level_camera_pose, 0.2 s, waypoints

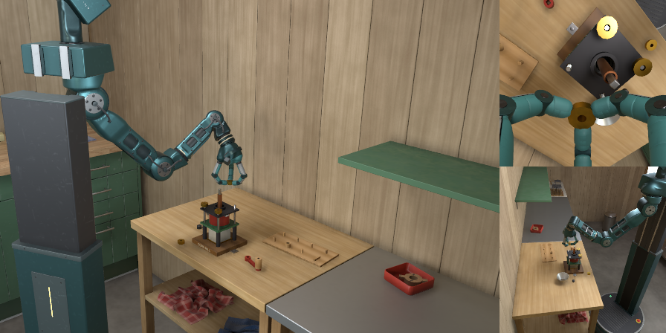R -58 685 1778, 1 100 -1, -83 1 55, 22, tips 0 -21 136, 16 9 136, -15 9 136. Base. Camera 1766, 1 33 95, 100 -2 0
R485671694501600499417501555022t500500500i500500500m500500500 B500500500

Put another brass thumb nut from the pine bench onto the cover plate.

R477684702501600500415501552007t500503498i494495495m506495496
